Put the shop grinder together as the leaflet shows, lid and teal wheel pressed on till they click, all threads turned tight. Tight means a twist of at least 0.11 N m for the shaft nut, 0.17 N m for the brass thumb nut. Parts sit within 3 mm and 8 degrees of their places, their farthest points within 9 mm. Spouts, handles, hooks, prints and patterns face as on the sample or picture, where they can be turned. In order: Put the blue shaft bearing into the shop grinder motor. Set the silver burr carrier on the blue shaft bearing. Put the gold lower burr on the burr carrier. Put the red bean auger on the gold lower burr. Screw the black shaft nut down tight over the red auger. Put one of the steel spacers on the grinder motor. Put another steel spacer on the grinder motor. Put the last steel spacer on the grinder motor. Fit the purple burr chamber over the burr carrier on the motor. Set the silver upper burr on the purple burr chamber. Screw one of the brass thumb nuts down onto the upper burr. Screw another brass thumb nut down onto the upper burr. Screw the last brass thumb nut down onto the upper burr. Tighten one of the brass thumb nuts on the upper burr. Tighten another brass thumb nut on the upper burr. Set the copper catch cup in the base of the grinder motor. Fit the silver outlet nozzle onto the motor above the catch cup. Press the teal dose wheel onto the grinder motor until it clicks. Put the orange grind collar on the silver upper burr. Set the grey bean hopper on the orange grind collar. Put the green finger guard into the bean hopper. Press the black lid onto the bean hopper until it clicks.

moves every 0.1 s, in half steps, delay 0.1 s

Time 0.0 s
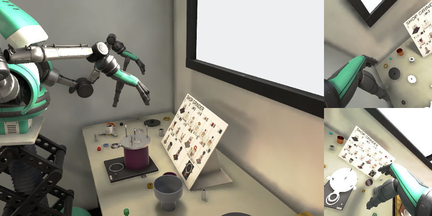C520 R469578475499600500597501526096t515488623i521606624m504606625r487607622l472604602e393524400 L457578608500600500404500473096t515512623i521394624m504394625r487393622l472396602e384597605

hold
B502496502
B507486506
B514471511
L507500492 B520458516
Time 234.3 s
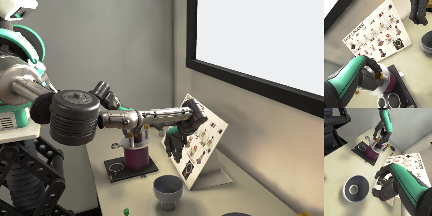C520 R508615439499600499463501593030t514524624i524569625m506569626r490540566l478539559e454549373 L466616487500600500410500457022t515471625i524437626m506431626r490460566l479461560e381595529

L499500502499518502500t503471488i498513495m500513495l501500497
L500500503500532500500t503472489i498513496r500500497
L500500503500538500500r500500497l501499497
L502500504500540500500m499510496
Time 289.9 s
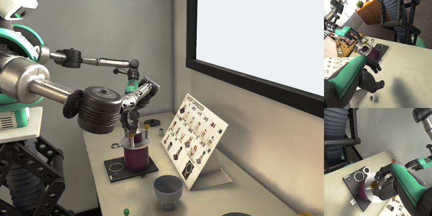C520 R465611487499600499427500569027t515526624i524568626m506568625r490540566l478539560e461553394 L454614574500600500506500600030t515476624i523431625m506431625r490460566l479461559e382551578

hold
hold
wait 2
R500500500500452500500i500499500m500499500
R501500498500404500500
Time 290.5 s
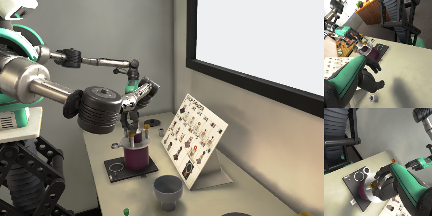C520 R465611486500600499426500567028t515525624i524568626m506569625r490540566l479539559e461553394 L454614574500600500506500600030t515476624i523431625m506431625r490460566l479461559e382551578

R502498501500378500500e516488614
R500500503498382499500t500501500
R500506503500422500500
R498516499499468502500
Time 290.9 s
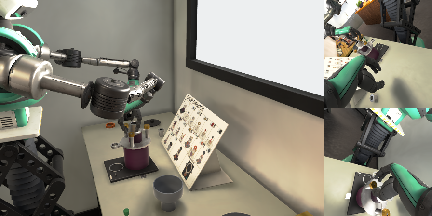C520 R465611487500600500400500495027t515526624i524568626m506568625r490540566l479539559e464552413 L454614574500600500506500600030t515476624i523431625m506431625r490460566l479461559e382551577

R501522496
R500520497498498499500
R500514500
hold
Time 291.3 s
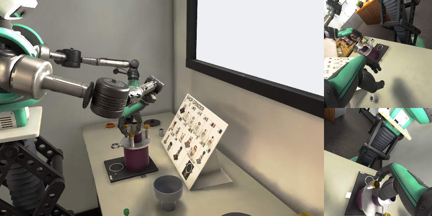C520 R465615486500600499401500488026t515526624i524568626m506568625r490540566l479539559e463553417 L454614574500600500506500600030t515476624i523431625m506431625r490460566l479461559e382551577

hold
hold
R500498500500502500500t500503500i500496500m500497500
Rt500505500i500494500m500495500
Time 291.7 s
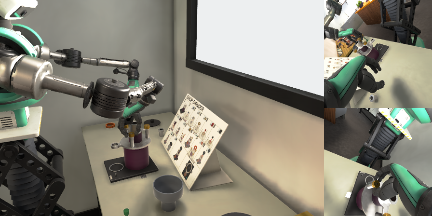C520 R465615487500600499401500488026t515526624i524567626m506568625r490540566l479539559e463553417 L454614574500600500506500600030t515476624i523431625m506431625r490460566l479461559e382551577

R500500500500504500500t500505500i500494500m500495500
Rt500499500i500494500m500495500
R498500499500504500500t501506499i499496499m500497499
R501500498500506500500t502520494i498491497m500492496r500500498l500500498
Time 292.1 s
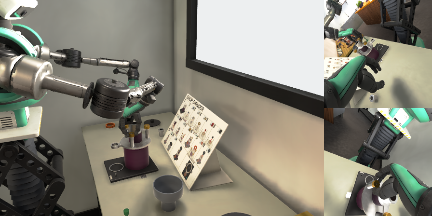C520 R465615487500600499400500490020t515527625i525562626m506563626r490540566l479539559e463554417 L454614574500600500506500600030t515476624i523431625m506431625r490460566l479461559e382551577

R501500498500518500500t504533487i497486494m499487493r500500497
R500500500500530500500t503526490i498489495m499490495l501500497
R500498500502538501500t504527489i498487495m499487494r500500497e502500464
R499498502503540500500t505530488i497486495m500485494r500500497l501500498
